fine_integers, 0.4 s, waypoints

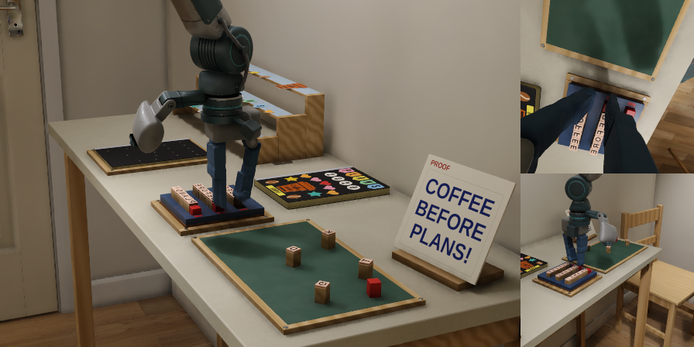R 649 97 39, 0 0 -100, -94 33 0, 21. Camera -233 -922 502, 66 69 -30, 73 -69 0
64924,9729,3908,-18155,25628,-25,2084

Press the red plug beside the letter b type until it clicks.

64797,9661,2837,-18147,25628,-26,2084
